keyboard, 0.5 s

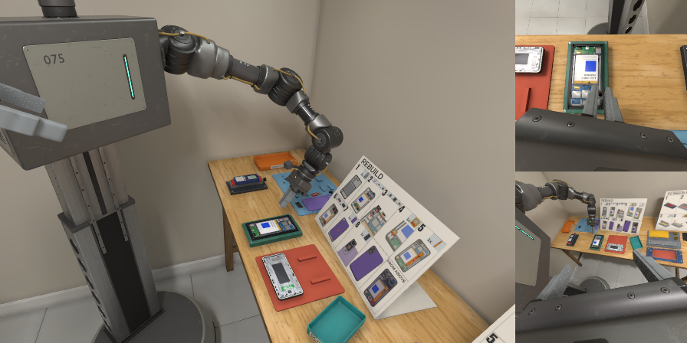R -274 129 354, 60 57 56, 67 3 -74, 110. L 104 628 846, -55 81 -20, -13 15 98, 12. Base. Camera 719, 1 51 86, 100 -2 0

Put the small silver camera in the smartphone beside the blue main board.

L> a3 f38 s13 i6 q8 j5 x3
